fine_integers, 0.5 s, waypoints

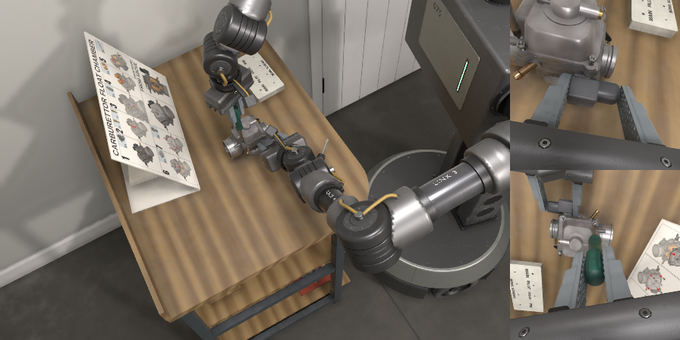R 595 -87 996, 0 0 -100, 81 58 0, 18. L 523 -86 834, 20 -79 -58, -97 -24 0, 50. Base. Camera 623 654 1989, -3 -50 -86, -96 26 -12
59471,-8682,99559,-14373,-27932,11,1763,52327,-8616,83366,18712,-14638,9685,5028,0,0,0

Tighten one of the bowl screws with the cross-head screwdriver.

59471,-8682,98959,-14366,-27932,11,148,52415,-8605,83403,18552,-14668,9708,4093,0,3,-8
